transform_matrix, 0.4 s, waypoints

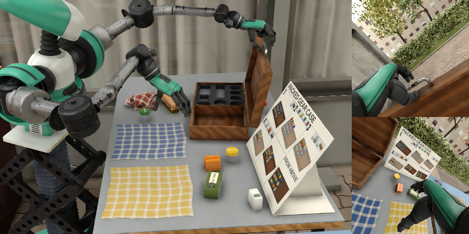R 483 7 1044, 0 0 -100, 100 0 0, 96, tips 15 -12 123, 21 106 124, 4 106 125, -13 107 122, -28 104 102. L 749 463 1142, 44 8 -90, -88 -16 -45, 32, tips 15 -24 124, 23 -71 125, 6 -70 125, -10 -40 66, -22 -39 59. Base. Camera 885 -1258 1702, -26 85 -46, 96 28 -3
right matrix: 0.000 1.000 -0.001 0.483 1.000 0.000 0.000 0.007 0.000 -0.001 -1.000 1.044; gripper: 0.096; thumb: 0.015 -0.012 0.123; index: 0.021 0.106 0.124; middle: 0.004 0.106 0.125; ring: -0.013 0.107 0.122; little: -0.028 0.104 0.102
left matrix: 0.183 -0.880 0.438 0.749 -0.983 -0.163 0.082 0.463 -0.001 -0.446 -0.895 1.142; gripper: 0.032; thumb: 0.015 -0.024 0.124; index: 0.023 -0.071 0.125; middle: 0.006 -0.070 0.125; ring: -0.010 -0.040 0.066; little: -0.022 -0.039 0.059
base: 0.000 0.000 0.000

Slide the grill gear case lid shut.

right matrix: 0.000 1.000 -0.001 0.483 1.000 0.000 0.000 0.006 0.000 -0.001 -1.000 1.045
left matrix: 0.183 -0.877 0.445 0.753 -0.983 -0.161 0.088 0.464 -0.005 -0.453 -0.891 1.134; gripper: 0.020; thumb: 0.015 -0.026 0.124; index: 0.023 -0.070 0.125; middle: 0.006 -0.068 0.125; little: -0.021 -0.038 0.059
